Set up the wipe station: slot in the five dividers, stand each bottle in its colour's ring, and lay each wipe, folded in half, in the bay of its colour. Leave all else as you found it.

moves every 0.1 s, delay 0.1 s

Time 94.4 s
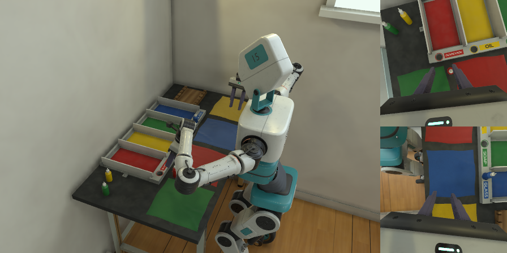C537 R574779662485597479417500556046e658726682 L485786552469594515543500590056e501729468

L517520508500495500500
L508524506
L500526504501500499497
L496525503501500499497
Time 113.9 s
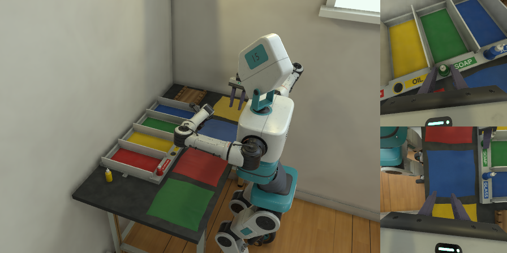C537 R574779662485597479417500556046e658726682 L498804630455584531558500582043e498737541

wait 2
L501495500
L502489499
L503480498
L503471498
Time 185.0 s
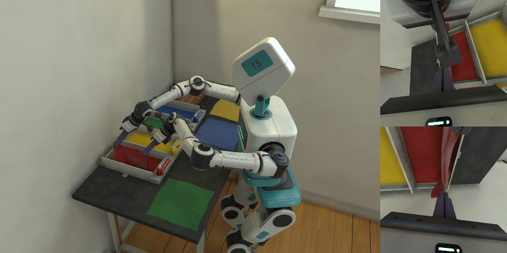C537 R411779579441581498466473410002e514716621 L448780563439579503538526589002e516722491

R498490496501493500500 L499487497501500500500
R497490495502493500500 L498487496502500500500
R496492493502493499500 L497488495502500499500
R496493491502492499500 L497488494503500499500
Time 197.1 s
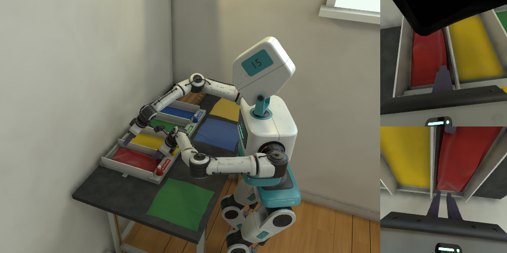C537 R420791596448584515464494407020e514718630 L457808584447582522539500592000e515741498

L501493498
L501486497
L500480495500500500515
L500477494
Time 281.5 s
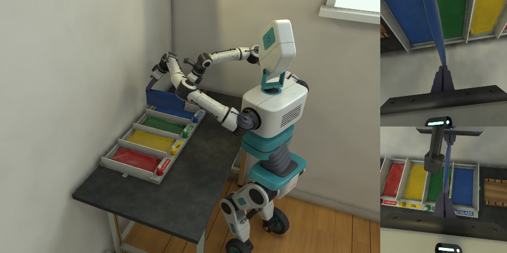C537 R494756659453588509540512591002e596699679 L444756681448583522461500408002e501707594

hold
hold
hold
R499503499 L499503499
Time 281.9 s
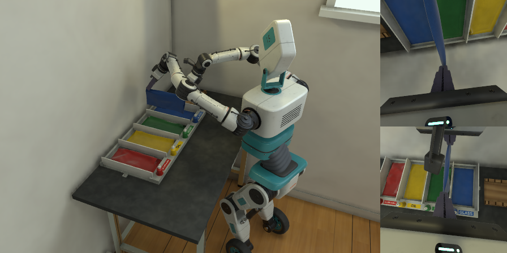C537 R494756659453588509539512591002e596699679 L445756681448583522461500408002e501707594

R499507498499500500500 L498506498
R497512496498500501500 L496512496
R496517495498500501500 L495517496
R496519496 L496520496
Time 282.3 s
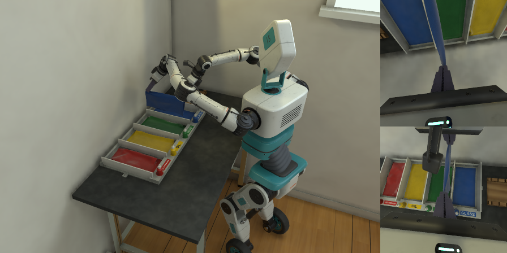C537 R493761658452588507539514591002e595701679 L443761679448583522461500408002e499709592

R497520497499499501500 L497521497
R500520500 L499520501
R502520505501500499500 L501519504
R504516510e501501503 L504516510501500500500
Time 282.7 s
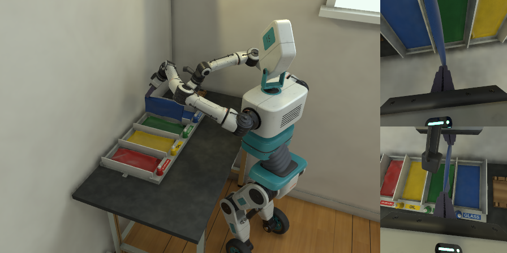C537 R492771659452588507538514591002e594705681 L443770680448583522461500408002e498713592

R506513513502500499500e504498505 L506513514
R508509517503500499500e505500508 L507510517501500500500
R508508518503501498500 L507508519
R508508518503501498500 L507508519502501499500
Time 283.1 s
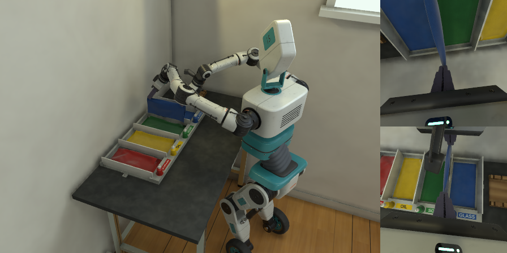C537 R495774665453588510539510592002e596705684 L446774686449583523461501408002e500716598

R508508518503500499500 L507508518
R508509518503500499500 L507508517502500500500e507502515
R508510517502500499500 L507509518502500500500
R507510516502500499500 L507510518502500500500
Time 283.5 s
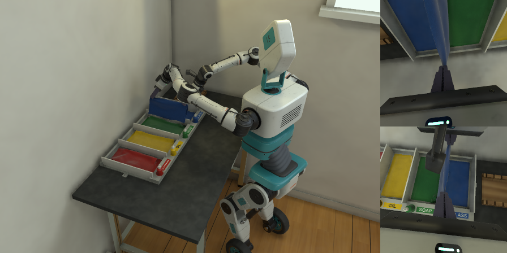C537 R499779674455588514539506592002e599706688 L450779695450583525461504408002e503718605

R507511517 L506512516503500499500
R507512516501500499500 L506512516503500499500
R507512516501500499500 L506512516503501499500
R506513515502500499500e503502505 L506513516503501500500
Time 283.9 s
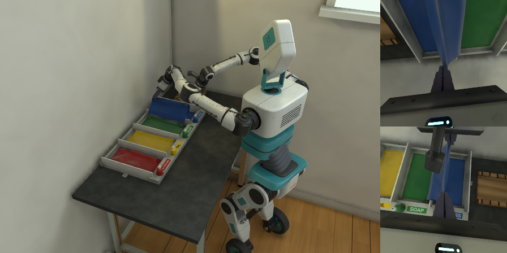C537 R502784680456588515539504592002e601708693 L452784701451583528461508408002e505723610

R506513515e503501504 L505513515503500500500
R506514513 L505515514503500499500
R506515513501501499500 L506515514503500500500
R506516513 L505516512503500500500
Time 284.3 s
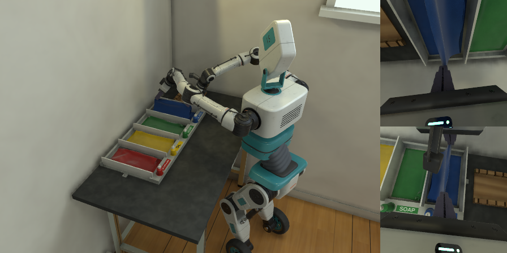C537 R505791687457588517539501592002e603709695 L455791708452582532461513409002e508727614

R505516512501500500500 L504516512503500500500
R505517511 L504517512503500500500
R505517511501500499500 L505517512503500500500
R505517511 L504517511503500499500
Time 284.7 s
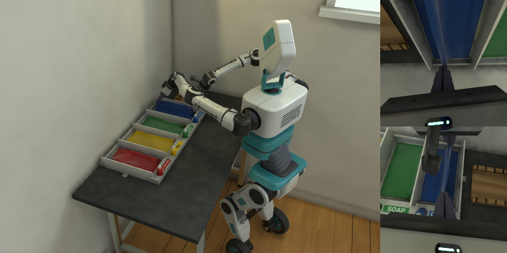C537 R507799692457588518539500592002e604713698 L457799713453581535461517409002e511733618

R505516511 L504516511503500499500
R505515510 L503515510503500500500
R503514508e502504503 L503514508502500500500
R502510505 L501510505
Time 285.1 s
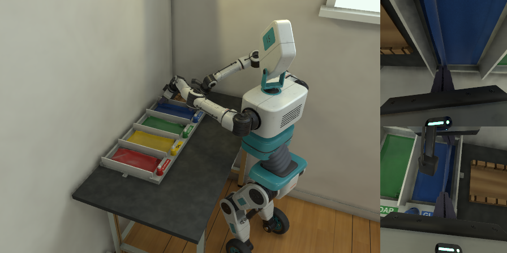C537 R508805696457588518539500592002e605716700 L459805717454580538462520410002e514738621

R501505502 L501506503501500500500
R501502501
R501501500
hold
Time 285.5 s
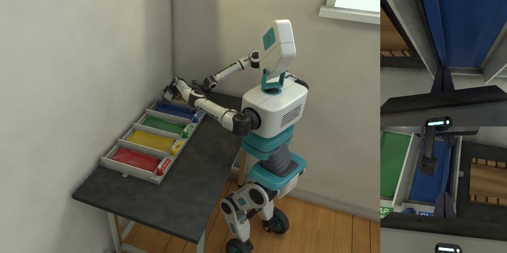C537 R509806696457588518539500592002e605717700 L459806718453580538462521410002e515739622

hold
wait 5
R501500501 L500501502
R502502502501500500500 L500503503
R502504503503500499500 L501504504
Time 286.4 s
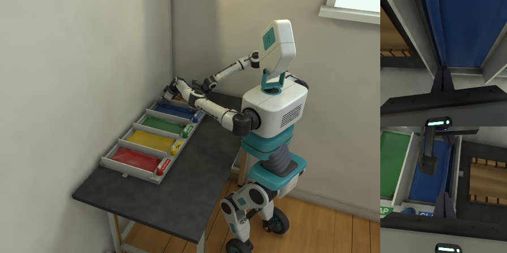C537 R509807697457588519539499592002e605717700 L459807718454580538462521410002e516740623

R502504504503500498500 L502504505499500501500
R502503503502500498500 L501504504
R502502502502500499500 L501503503
R501501501
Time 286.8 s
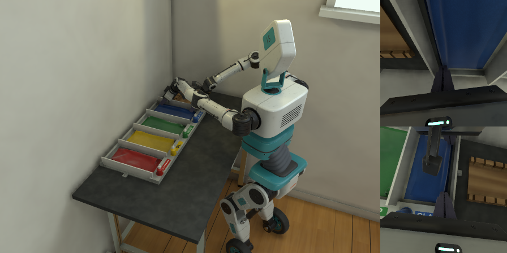C537 R510808698458588522539495592002e604717700 L460808720453580537462519410002e520742626

hold
hold
R500501500500500500511 L499501500499500500511
hold
